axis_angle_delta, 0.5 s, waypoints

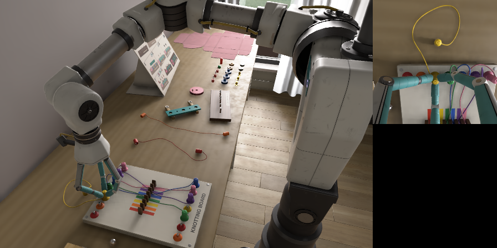R 503 107 39, 1 -3 -100, -43 -90 2, 7, tips 0 -10 197, 9 6 198, -8 5 198. Base. Camera 114 502 645, 28 -76 -59, -93 -36 1

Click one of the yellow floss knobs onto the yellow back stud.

position: 0.0 0.0 -0.1; rotation: -0.58 0.75 0.32 0.3; gripper: 2.4; thumb: 0.0 2.0 -0.8; index: -2.8 -1.6 -1.4; middle: 2.7 -1.7 -1.4
